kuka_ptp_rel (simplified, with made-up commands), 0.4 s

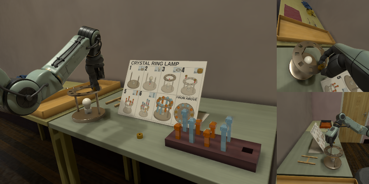R joints -21 39 82 22 -90 -33, 680 335 160, 0 0 -100, 50 87 0, 1, tips 7 41 149, 32 70 150, 9 54 84, -13 50 75. Torso joints 630. Base. Camera 297 -530 397, 56 77 -29, 79 -61 -9

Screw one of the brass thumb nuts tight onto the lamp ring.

PTP_REL {A1 0.00, A2 -0.03, A3 0.09, A4 0.00, A5 -0.04, A6 0.01}
GRIP(0.2)
SET_thumb({thumb_x 6.6, thumb_y -1.0, thumb_z -1.5})
SET_index({index_x -5.6, index_y 1.5, index_z -0.3})
